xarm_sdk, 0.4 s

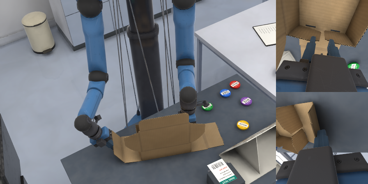R 493 -163 62, -7 46 -88, 13 -87 -47, 0. L 428 201 84, 2 0 -100, -99 -15 -2, 33. Base. Camera 1525 112 1412, -72 -8 -69, -1 99 -11
right.set_servo_cartesian([492.7, -163.0, 61.6, -152.1, 0.0, 8.5])
right.set_gripper_position(0)
left.set_servo_cartesian([427.6, 201.2, 84.0, -179.1, -0.2, -81.3])
left.set_gripper_position(296)
base.move(0.0, 0.0, 0.0)

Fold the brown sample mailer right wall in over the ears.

right.set_servo_cartesian([491.1, -146.3, 44.3, -154.2, 0.1, 8.5])
right.set_gripper_position(163)
left.set_servo_cartesian([426.9, 201.7, 74.9, -179.6, 0.0, -81.4])
left.set_gripper_position(310)
base.move(0.0, -0.2, 0.0)
